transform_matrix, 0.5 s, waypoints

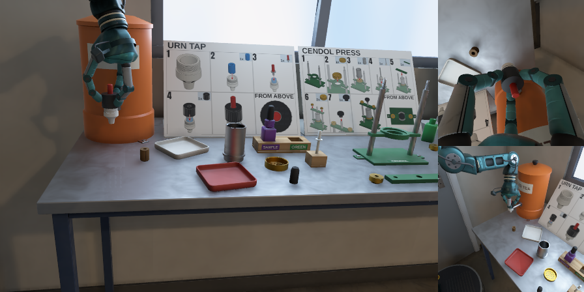R 583 18 147, 13 18 -98, 56 80 22, 34, tips 0 -24 152, 23 13 152, -21 12 152. Base. Camera -236 -262 334, 94 2 -34, 4 -100 5
matrix: -0.821 0.556 0.129 0.583 0.571 0.802 0.175 0.018 -0.006 0.218 -0.976 0.147; gripper: 0.034; thumb: 0.000 -0.024 0.152; index: 0.023 0.013 0.152; middle: -0.021 0.012 0.152
base: 0.000 0.000 0.000

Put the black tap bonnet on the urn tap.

matrix: 0.224 0.950 0.216 0.583 0.974 -0.219 -0.049 0.020 0.001 0.222 -0.975 0.146; gripper: 0.019; thumb: 0.000 -0.010 0.146; index: 0.007 0.003 0.145; middle: -0.006 0.000 0.143
base: 0.000 0.000 0.001
